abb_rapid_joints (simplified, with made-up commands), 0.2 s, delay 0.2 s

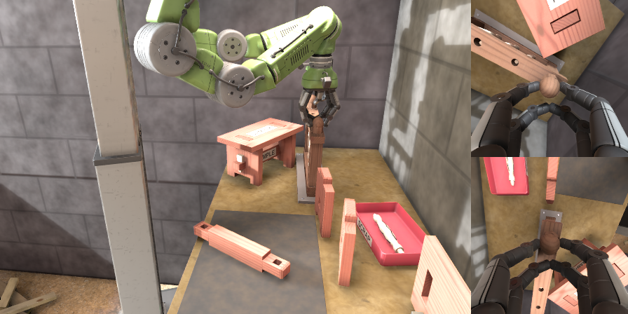R joints -17 -25 72 72 104 165 -46, 426 -90 234, 0 0 -100, -98 21 -1, 26, tips 18 -20 146, 18 22 146, -18 6 142, -18 -5 142. L joints -7 -2 73 38 126 139 49, 542 146 233, -1 0 -100, -11 99 0, 25, tips 18 20 146, 18 -21 146, -18 -6 141, -18 5 141. Torso joints 827. Base. Camera -31 -977 534, 22 90 -39, 97 -25 -2
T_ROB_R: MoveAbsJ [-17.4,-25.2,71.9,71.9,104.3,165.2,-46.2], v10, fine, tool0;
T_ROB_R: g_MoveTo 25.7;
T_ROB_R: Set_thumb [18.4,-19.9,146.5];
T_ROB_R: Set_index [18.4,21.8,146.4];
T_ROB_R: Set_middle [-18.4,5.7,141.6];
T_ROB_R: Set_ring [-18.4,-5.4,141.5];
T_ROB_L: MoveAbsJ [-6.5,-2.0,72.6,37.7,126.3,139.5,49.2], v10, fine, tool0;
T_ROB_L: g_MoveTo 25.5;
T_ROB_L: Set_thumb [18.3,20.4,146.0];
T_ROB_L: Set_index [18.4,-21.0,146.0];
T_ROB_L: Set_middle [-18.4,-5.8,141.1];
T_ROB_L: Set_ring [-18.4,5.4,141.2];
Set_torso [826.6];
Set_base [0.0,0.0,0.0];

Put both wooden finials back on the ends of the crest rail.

T_ROB_R: MoveAbsJ [-15.1,-22.2,69.7,71.1,103.8,166.0,4.2], v60, fine, tool0;
T_ROB_R: g_MoveTo 11.1;
T_ROB_R: Set_thumb [18.5,-1.3,138.7];
T_ROB_R: Set_index [18.4,-6.5,135.2];
T_ROB_R: Set_middle [-18.4,-6.5,135.1];
T_ROB_R: Set_ring [-18.4,6.8,135.0];
T_ROB_L: MoveAbsJ [-8.4,-4.9,80.0,30.3,130.4,133.8,1.9], v150, fine, tool0;
T_ROB_L: g_MoveTo 10.7;
T_ROB_L: Set_thumb [18.2,2.1,138.9];
T_ROB_L: Set_index [18.4,5.0,135.6];
T_ROB_L: Set_middle [-18.4,4.8,136.0];
T_ROB_L: Set_ring [-18.4,-5.2,136.1];
